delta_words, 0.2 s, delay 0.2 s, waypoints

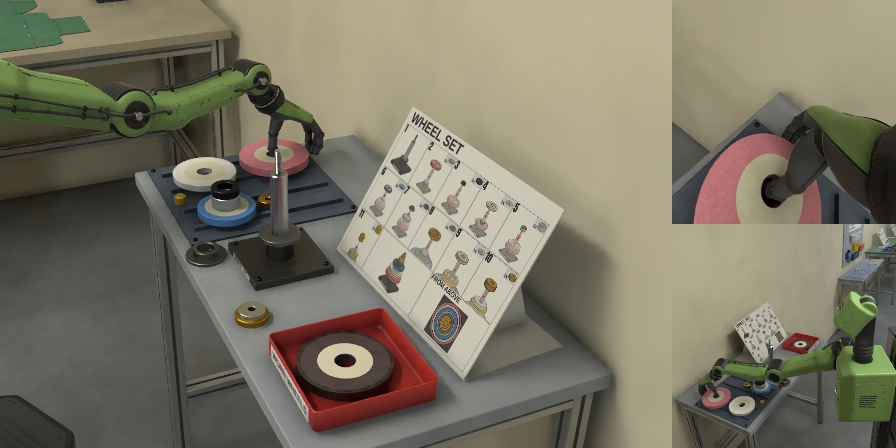R -82 905 1865, 0 100 0, 85 0 53, 71, tips 15 4 124, 21 90 126, 4 90 125, -13 91 122. Base. Camera 930, 1 50 86, 100 -2 0

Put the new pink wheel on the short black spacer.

R right 0 cw 1 close 32t500518500i500481500m500484500r500481500 B500500500
